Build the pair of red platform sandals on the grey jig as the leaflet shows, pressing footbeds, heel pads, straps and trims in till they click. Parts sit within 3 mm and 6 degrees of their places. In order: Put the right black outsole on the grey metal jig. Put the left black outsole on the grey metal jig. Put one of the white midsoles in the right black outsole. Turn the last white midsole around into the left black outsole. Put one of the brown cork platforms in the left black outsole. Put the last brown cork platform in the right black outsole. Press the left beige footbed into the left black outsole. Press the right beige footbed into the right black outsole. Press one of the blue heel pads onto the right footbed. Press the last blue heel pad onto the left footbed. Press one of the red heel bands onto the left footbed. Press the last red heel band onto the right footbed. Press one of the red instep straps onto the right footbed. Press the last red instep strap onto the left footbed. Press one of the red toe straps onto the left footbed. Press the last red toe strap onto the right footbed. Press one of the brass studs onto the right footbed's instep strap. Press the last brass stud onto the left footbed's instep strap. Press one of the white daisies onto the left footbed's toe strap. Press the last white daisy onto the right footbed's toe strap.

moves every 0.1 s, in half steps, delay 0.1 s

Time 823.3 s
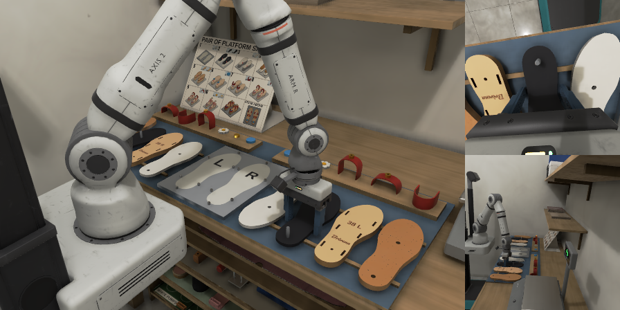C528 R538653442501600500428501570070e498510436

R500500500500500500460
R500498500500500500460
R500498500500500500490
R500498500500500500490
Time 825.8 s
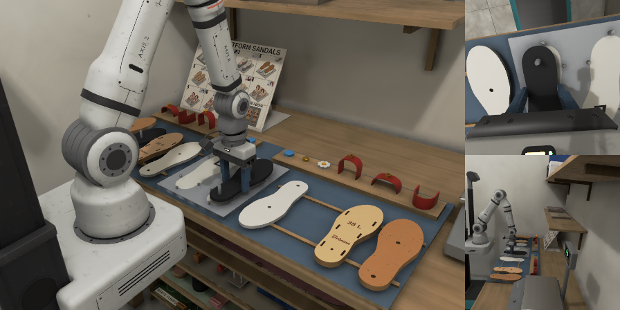C528 R498648482501600499428501570060e474503459

hold
R500500500502500500500
hold
R500498500
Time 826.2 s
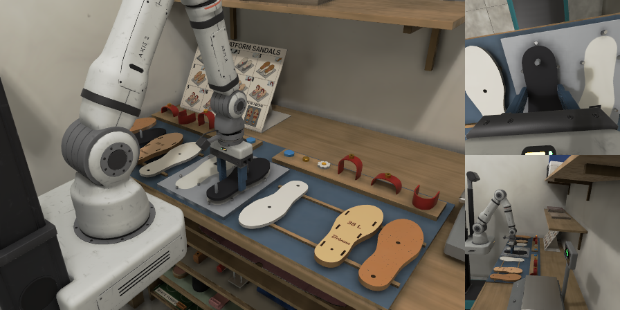C528 R497649483501600500428500570060e473503461

hold
hold
R500500500
R500504500
R500508500
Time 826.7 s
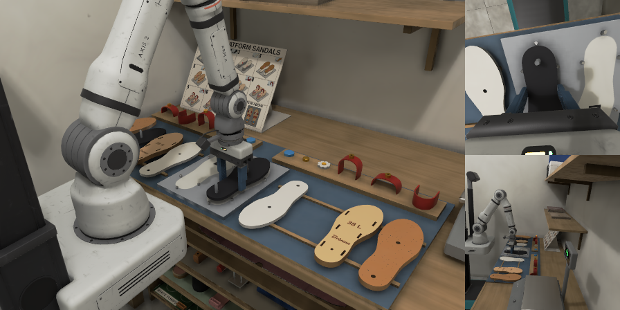C528 R497649483501600500428500570060e473503460

R498510500
R500510500
R500510500
hold
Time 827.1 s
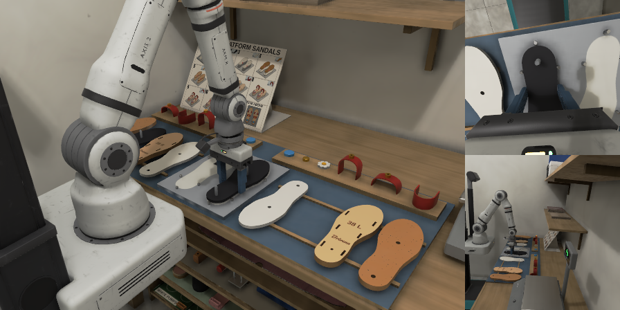C528 R497651483501600500428500570060e474504462

R500502498
hold
R500500500500502500500
hold
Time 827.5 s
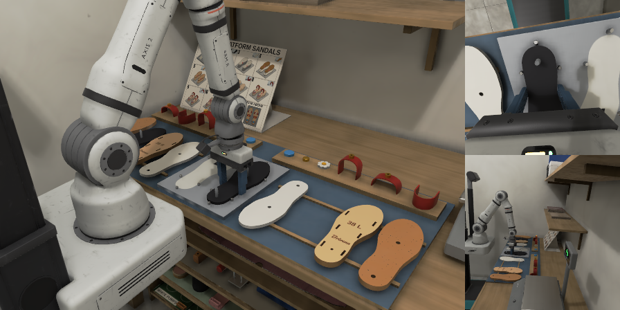C528 R497652483501600500428500570060e475505463

hold
hold
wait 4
R500500500500500500514
R500500500500500500511
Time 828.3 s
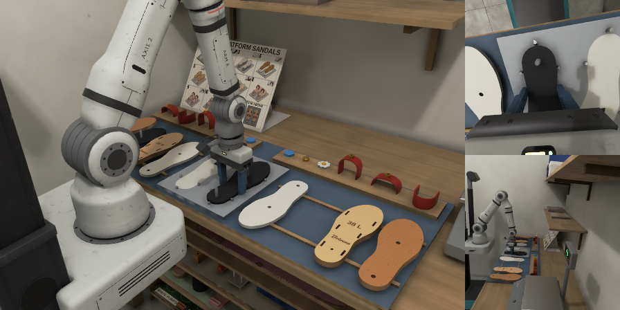C528 R497652483501600500429500570060e475505463

hold
hold
R500496500
R498486500
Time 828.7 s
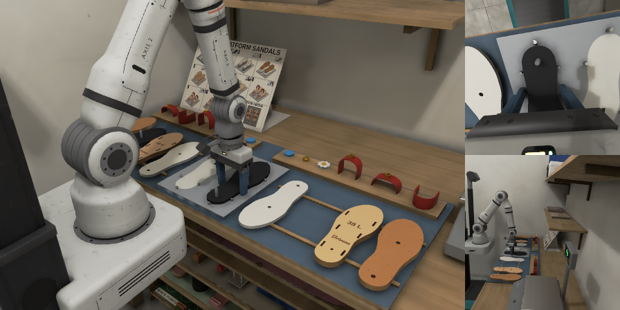C528 R497652483501600500429500570071e475505463

R493474503
R482464513500498500500
R463466531
R440476550500498500500
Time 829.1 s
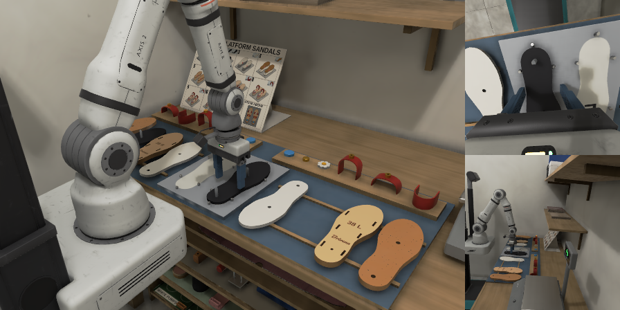C528 R494646485501600500428500570071e471502460

R424488561500498500500
R415496568500496500500
R413498570
R410500571502496502500
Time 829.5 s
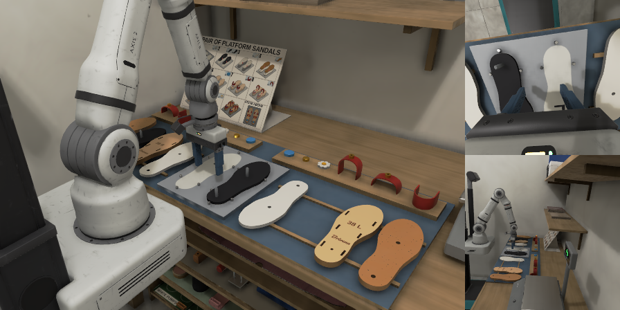C528 R479644498501600500427501568071e460500464

R410498571
R410498571502498502500
R410498571500498502500
R412500572500496502500
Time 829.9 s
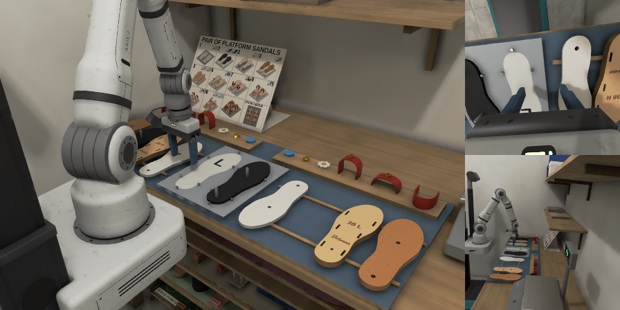C528 R460643513501600500426501567071e450501471

R412500572502496502500
R410500571502496502500
R410498571
R412498572
